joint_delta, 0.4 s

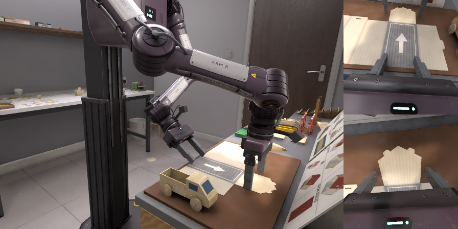R joints 43 11 -48 48 -70 -50 112, 530 -108 28, 0 0 -100, -23 -97 0, 110. L joints 27 9 -120 79 70 -53 45, 340 -64 31, 80 -19 -58, -23 -97 -1, 60. Torso joints 803. Base. Camera 533 -703 338, -40 88 -24, 91 42 3

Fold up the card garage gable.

R499495491481528509477500 L494499510481471512525500 B500500500
